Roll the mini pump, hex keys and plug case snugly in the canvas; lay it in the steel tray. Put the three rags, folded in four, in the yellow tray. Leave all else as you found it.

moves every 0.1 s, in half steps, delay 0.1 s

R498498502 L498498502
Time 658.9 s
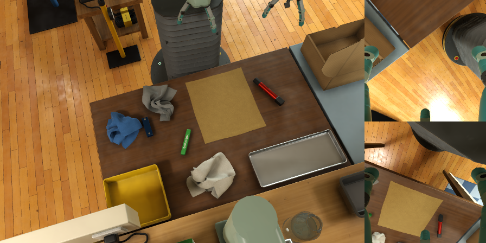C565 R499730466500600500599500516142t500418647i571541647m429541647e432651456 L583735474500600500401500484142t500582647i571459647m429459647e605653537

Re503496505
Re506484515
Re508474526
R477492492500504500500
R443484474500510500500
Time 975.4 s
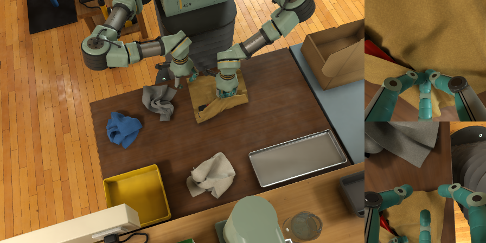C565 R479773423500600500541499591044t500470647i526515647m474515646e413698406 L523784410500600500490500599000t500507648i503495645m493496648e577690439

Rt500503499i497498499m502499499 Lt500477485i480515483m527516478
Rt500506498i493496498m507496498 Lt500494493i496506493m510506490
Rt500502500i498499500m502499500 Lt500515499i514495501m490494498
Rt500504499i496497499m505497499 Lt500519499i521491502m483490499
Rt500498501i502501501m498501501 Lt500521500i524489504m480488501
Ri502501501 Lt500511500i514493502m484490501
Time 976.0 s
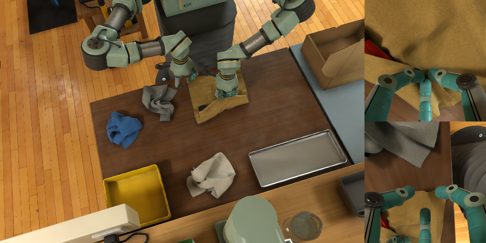C565 R479773423500600500541499591035t500474646i522513646m478513646e413698406 L523784410500600500490500599015t500518647i512492645m488493645e577690439

Lt500503500i505497500m490493500
Lm494496500
Li499500500
Lm498499501
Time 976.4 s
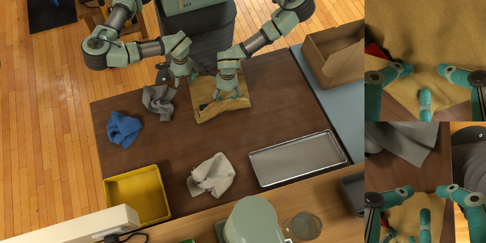C565 R479773423500600500541499591039t500472647i524514647m476514646e413698406 L523784410500600500490500599043t500529647i525486646m472484646e577690439

L501496504m500500501
L499492506m501500501
L498484510m502501501
L500472510m503502500
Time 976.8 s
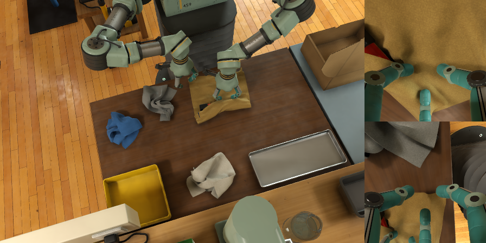C565 R479773423500600500541499591039t500472647i524514647m476514646e413698406 L523783411500600500490500599044t500528647i524486647m472483647e578690439

L500464512m503502500
L502458511m503502500
R502498502500498500500 L502462512500508500500
R505498505500492500500 L505472517500524500500
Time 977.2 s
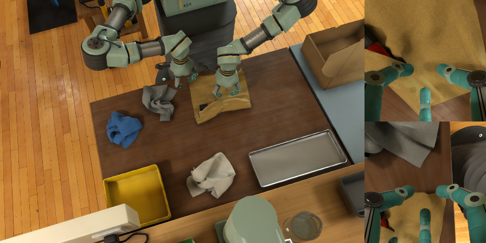C565 R479773423500600500541499591039t500472647i524514647m476514646e413698406 L523778412500600500490500599041t500528647i524486647m475485647e578687441

R507498505500488500500 L507482521500538500500
R511500508498486500500 L510490524500546500500
R511500508498484500500 L512494524500550500500
R513500508500484500500 L512494524500552500500
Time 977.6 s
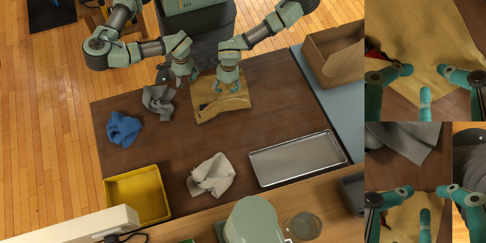C565 R480774423500600500536500593039t500472647i524514647m476514646e414698406 L524776415500600500508500600040t500528647i524486647m476486647e580685442

R511498508500484500500 L510494524500552500500
R511498508500484500500 L512494524500552500500
R511500508500484500500 L510494524500552500500
R511500508500484500500 L510494524500552500500
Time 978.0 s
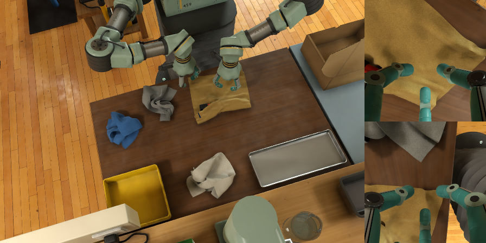C565 R482774424500600500527500596039t500472647i524514647m476514646e416699405 L525775418500600500535500594040t500528647i524486647m476486647e584687444

R511500508500484500500 L510496524500552500500
R511500508500484500500 L510494524500552500500
R511500510500484500500 L512494524500552500500
R511500508500484500500 L512494524500552500500
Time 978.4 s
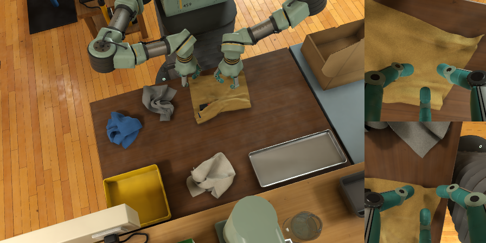C565 R484774425500600501519499598039t500472647i524514647m476514646e418700404 L527775422500600500560500580040t500528647i524486647m476486647e588689445

R511500508498484500500 L510494526500552500500
R511500508498484500500 L510494524500552500500
R511498508500482500500 L510494524500552500500
R511498508500482500500 L510494524500552498500
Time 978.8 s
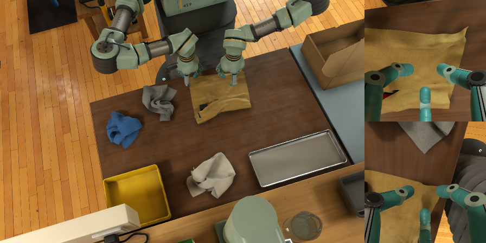C565 R485775426500600500510500599039t500472647i524514647m476514646e420700404 L529774425500600500580500561040t500528647i524486647m476486647e591691446

R509498508500484500500 L510494524500552500500
R509500508500484500500 L510494524500552500500
R509500508500486500500 L509496522500552500500
R509500508500486500500 L507498519500552500500
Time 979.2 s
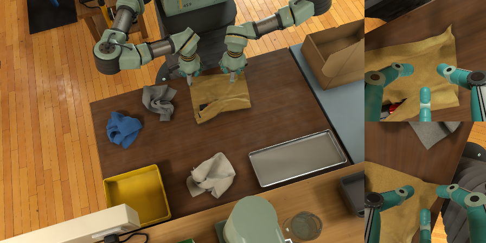C565 R487775427500600500501500600039t500472647i524514647m476514646e422701403 L530773428500600500593500536040t500528647i524486647m476486647e594692448

R507500507500488500500e509514497 L504502515500552500500
R507502507500490500500e511512498 L502502512500554500500
R505502507500492500500e507512497 L500502512500554500500
R505500507500492500500e507510497 L500502512500554498500
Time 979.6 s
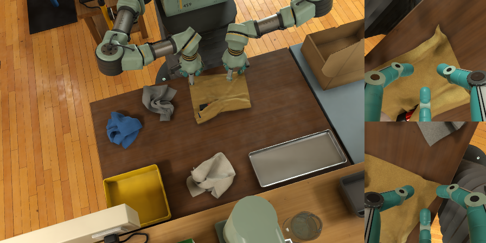C565 R488775428500600501495499600039t500472647i524514647m476514646e424702403 L531774430500600500600500509040t500528647i524486647m476486647e596695449

R505500507498492500500 L500502512500552498500e510528500
R507500507498492500500 L502502512500552500500
R507502507500490500500 L502504512500552500500
R507500507500490500500 L502502511500554500500
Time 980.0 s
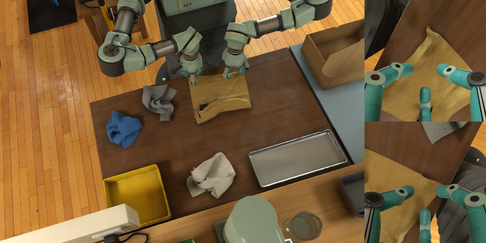C565 R489776428500600500491500600039t500472647i524514647m476514646e425703403 L531775432500600500598500480040t500528647i524486647m476486647e597699448

R507500507500490500500 L500502510500554500500
R505500507500492500500 L500502510500554500500
R505502507500492500500 L500502512500552500500
R505502507500492500500 L500502510500552500500
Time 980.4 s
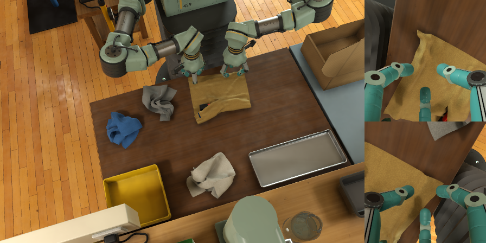C565 R490776429500600500486500599039t500472647i524514647m476514646e427704402 L532775433500600500588500453040t500528647i524486647m476486647e598702449

R505502507500492500500 L500502510500554500500
R505500507500490500500 L500504512500554500500
R505500507500490500500 L500502512500554500500
R507500507500490500500 L500502512498552500500
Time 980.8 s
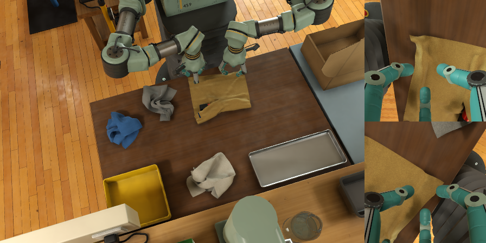C565 R491777430500600500481500598039t500472647i524514647m476514646e428705402 L532776435500600500572500430040t500528647i524486647m476486647e599705449

R507500507500492500500 L500502510500552500500
R507500507500492500500 L502502511500552500500
R505500507500492500500 L502502511500554500500
R505500507500492500500 L500502512500554500500
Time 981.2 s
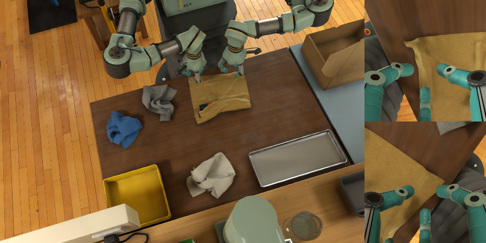C565 R492777431500600500477500597039t500472647i524514647m476514646e429705402 L532777436500600500549500413040t500528647i524486647m476486647e600708449

R505500507500492500500 L500502510500546500500
hold
hold
hold
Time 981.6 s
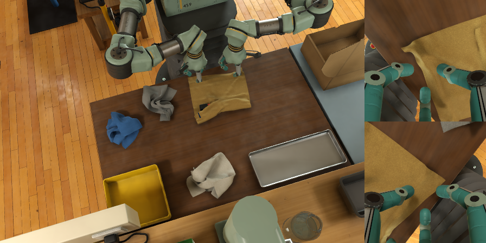C565 R493777431500600501473499596039t500472647i524514647m476514646e431706402 L532777437500600500529500404040t500528647i524486647m476486647e600710450

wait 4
L498498502
hold
hold
R499506506498506500500 L502506502500504500500
R500516510498512500500 L504514503500506500500
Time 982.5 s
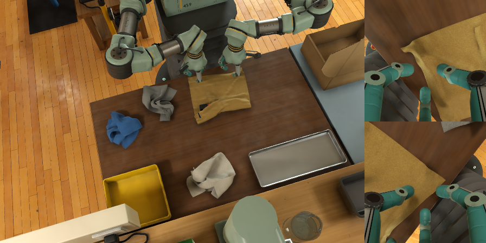C565 R493777431500600501473499596039t500472647i524514647m476514646e431706402 L532777437500600500528500404040t500528647i524486647m476486647e600710450

R502522514500516500500e507512497 L507522505500510500500e509536508
R504526515500518500500e512524498 L509526506498510500500
R504524515500520500500 L509526506498510500500
R504526515500518500500 L507526505498510500500
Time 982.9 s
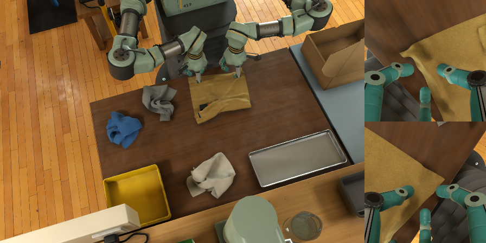C565 R493781433500600500481500598039t500472647i524514647m476514646e432707401 L533781438500600500523500403040t500528647i524486647m476486647e601714450

R500522510500514500500 L505522505500508500500
R499520506 L503520505
R500516502 L502516502
R500514502 L500516502
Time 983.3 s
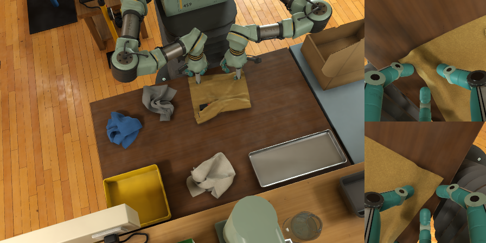C565 R493785434500600500488500599039t500472647i524514647m476514646e434711401 L534785438500600500519500402040t500528647i524486647m476486647e602718451

R500510502
hold
hold
L500506502m499500500
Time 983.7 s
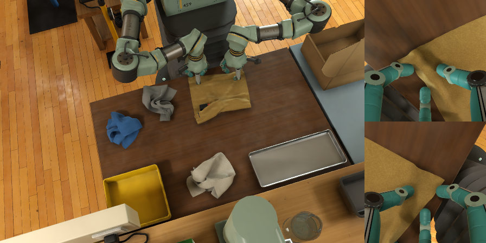C565 R493786434500600500488500599039t500472646i524513646m476514646e434712401 L534785438500600500519500402040t500528647i525486647m476486647e602720451

hold
Ri501501500 Li500501500
Rt500503500i497498500m503499500 Lt500496500i497502500m503502500
R500504500t500504500i496498500m504498500 L500506500t500495500i496503500m504503500
R500504498 L500506498
R501504496t500504500i496498500m503498500 L501506494t500496500i496502500m504503500
R499504494t500504500i497498500m503498500 L501506494t500496500i496502500m504502500
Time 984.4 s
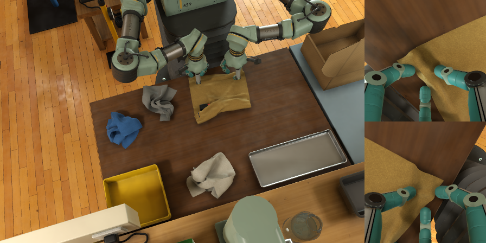C565 R494786434500600500488500599033t500476646i521513646m479512646e434712401 L534786438500600500519500402033t500524646i522487646m479487646e602720451

R499504494t500503501i497498501m503498501 L501506494t500496500i497502500m504502500
R499504494t500503501i497498501m503498501 L501506494t500496500i497503500m503502500
R499504494t500503501i497498501m503498501 L501504494t500496501i497503501m503503501
R499506492t500504500i496497500m504497500 L501504494t500497501m503503501
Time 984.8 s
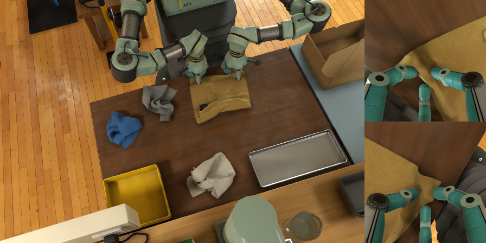C565 R494786433500600500488500599025t500480646i518511647m482511647e433712401 L534786437500600500519500402024t500519646i518489646m483489646e602720451

R499506492t500505500i496497500m505496500 L501504494t500496501i497503501m503503501
R499506492t500505500i496497500m505496500 L501506492t500495500i496503500m504503500
R499504492t500504500i496497500m504497500 L503506492t500495500i496503500m504504500
R499504492t500504500i496497500m504497500 L503506492t500495500i496503500m504504500
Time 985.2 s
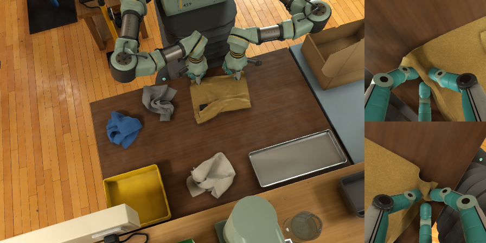C565 R494786432500600500488500599014t500486646i513509647m487509647e432712401 L534785436500600500519500402015t500514647i514491647m487491647e602720451

R499504492t500504500i496497500m504497500 L503506494t500496500i496503500m504503500
R499504492t500504501i496497500m504497500 L501506494t500496500i496503500m504503500
R499504492t500504501i496497500m504497500 L501506494t500496500i496503500m504503500
R499504492t500504500i496497500m504497500 L501506492t500495500i496503500m504504500
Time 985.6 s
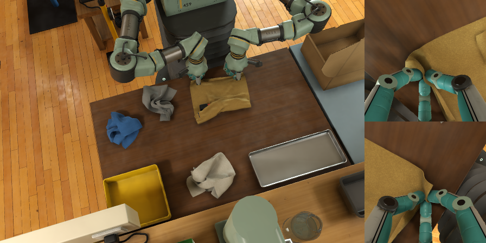C565 R494786431500600500488500599004t500491646i509506647m491506647e432712401 L535785435500600500519500402005t500508646i510493647m491493647e602720451

Rt500505500i495496500m505496500 Lt500495500i495504500m503504500
Rt500506499i499498499m506495499 L503508494t500499499i494505499m500503499
Rt500504499i498497498m503497498 Lt500493496i492506495m508507495
Rt500512494i486490491m514490491 Lt500484491i482513487m519514487
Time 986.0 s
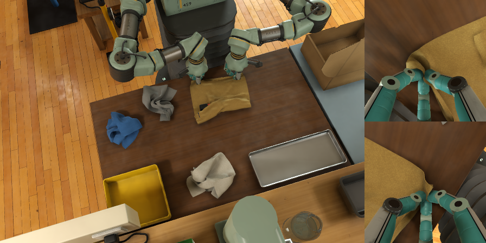C565 R494785430500600500488500599002t500493648i508507648m492506649e432712401 L535785434500600500519500402004t500507648i509493649m491492648e602720451

Rt500519488i475484483m523484482 Lt500476486i474518479m528518479
R498508498t500524484i469480475m530480475 Lt500475484i472519476m530520476
hold
Rt500524484 Li478520479
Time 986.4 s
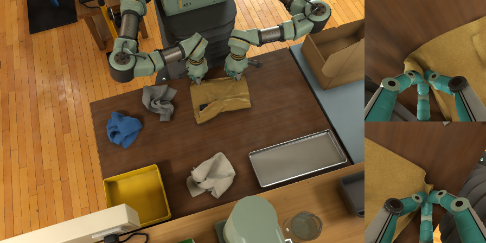C565 R494785430500600501488500599001t500495647i508507648m493507648e431712401 L535785433499600500519500402001t500506647i501492645m493492647e602720451

hold
hold
R500496500 L500496500
R502484500 L500486500m529520476
R502472500 L498476500
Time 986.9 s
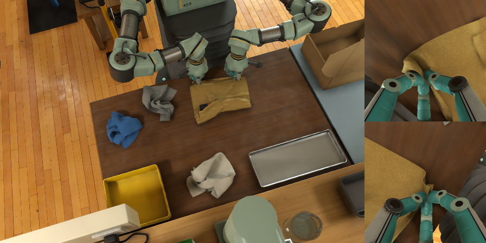C565 R494785430500600500488500599001t500495648i508507648m493506648e432712401 L535785433499600500519500402001t500506647i502492645m492492648e602720451

R504460503 L498466502
R502456500 L498462502
R503458496 L498464498
R502460490 L499464494
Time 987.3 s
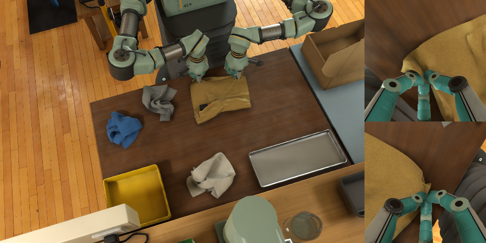C565 R495780429500600500488500599000t500495648i508507648m493506648e432707401 L535781433500600500519500402001t500506647i502492645m492492648e602716451

R500460488 L500466490
R500460486 L502466488
R500460486 L502466488
R501462482 L502466486
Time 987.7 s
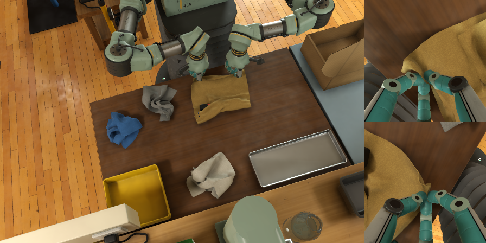C565 R495774427500600500488500599000t500495648i508507648m493506648e431702402 L535776431500600500519500402001t500506647i502492645m492493648e602712451

R502462478 L503464482
R502462474 L502466478
R503460472 L502464476
R505460472 L502466476
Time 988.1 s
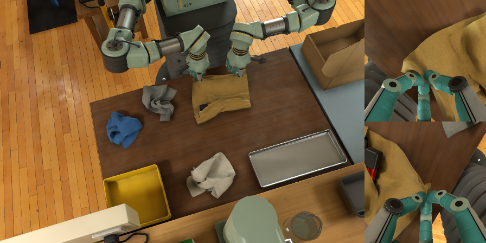C565 R495769424500600500488500599000t500495648i508507648m493506648e430698403 L535771428500600500519500402001t500506647i502492645m492493648e602708451

R505460472 L504466476
R505464470 L504468474
R504468466 L505472472
R504472464 L505474470
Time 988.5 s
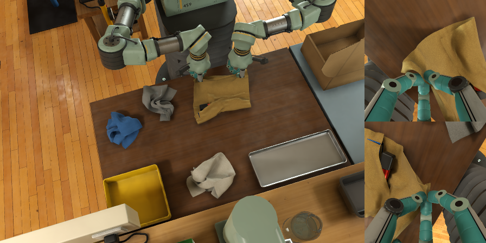C565 R496763419500600500488500599000t500495648i508507648m493506648e429694404 L536766424500600500519500402001t500506647i502492645m492493648e601704450

R504472462 L505476468
R504474462 L506476466
R506474463 L505478468
R506478463 L508480467
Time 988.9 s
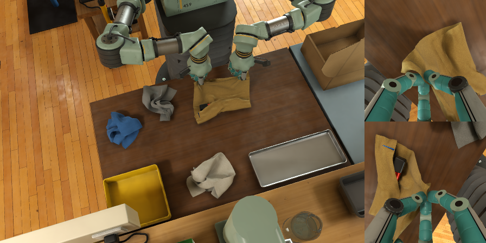C565 R497759413500600501488499599000t500495647i508507648m494505647e428692404 L537763419500600500519500402001t500506647i502492645m492493648e600702450

R507482461 L508484467
R505486458 L508488467
R505488458 L506490466
R505488458 L506490464
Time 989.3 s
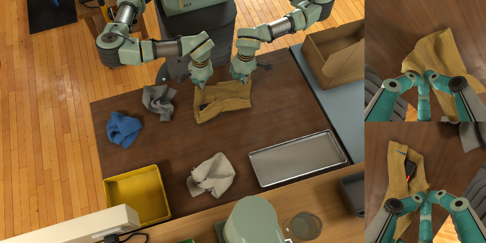C565 R498757406500600501488499599000t500495647i508507648m494504647e428692404 L538761414500600500519500402001t500506647i502492645m492492648e599701449

R507490459 L506490464
R507494459 L508494465
R507498459 L508498467
R507502461 L508502467
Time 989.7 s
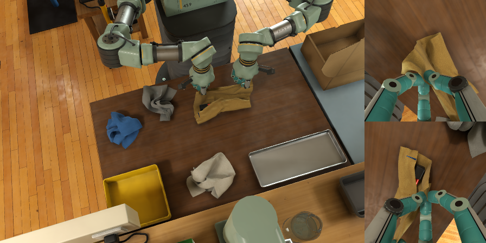C565 R499756400500600501488499599000t500495647i508507648m494504647e429692404 L539760408500600500519500402001t500506647i502492645m492493648e597701448

R509504461498500500500 L508504467
R509504461 L508504467
R509504459 L510504467
R509508461 L510506467
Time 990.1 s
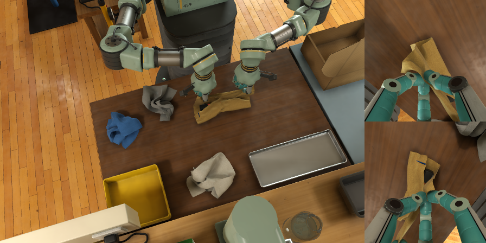C565 R500757393500600500488500599000t500495647i508507648m494504647e430694403 L540761402500600500519500402001t500506647i502492645m492493648e595703446

R508512463 L509510469
R508516467 L509514471
R510518467 L509514473
R510518467 L509514473
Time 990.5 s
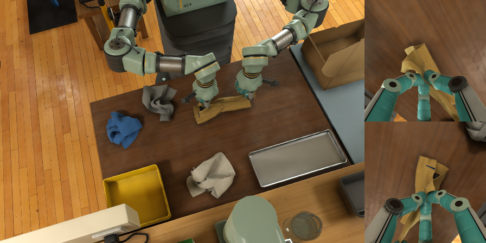C565 R502759387500600500488500599000t500495647i508507648m494504647e433697403 L541763397500600500519500402001t500506647i502492645m492493648e593705445

R509518469 L508514475
R506512479 L507510483
R502506488 L503506492
hold
